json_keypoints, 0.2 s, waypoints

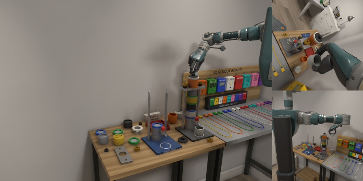R 454 -464 336, 26 -3 -97, 8 100 -1, 41, tips 15 18 124, 23 73 125, 6 74 125, -10 43 56, -22 41 51. Base. Camera 93 777 595, 51 -81 -29, -85 -53 -1
{"arm": {"points": [423.5, -460.1, 451.8, 451.8, -493.9, 336.2, 456.8, -433.4, 335.6], "thumb": [15.1, 17.9, 124.5], "index": [23.5, 73.1, 125.4], "middle": [6.3, 74.0, 125.3], "ring": [-10.0, 43.0, 55.9], "little": [-21.8, 41.4, 51.2]}, "base": [0.0, 0.0, 0.000]}

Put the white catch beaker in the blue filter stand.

{"arm": {"points": [390.0, -453.9, 477.3, 423.2, -472.3, 361.1, 416.9, -426.5, 361.2], "thumb": [16.1, 31.8, 122.4], "index": [22.7, 66.1, 124.3], "middle": [6.0, 65.8, 123.4], "ring": [-10.2, 43.3, 55.7], "little": [-21.1, 40.6, 52.0]}}
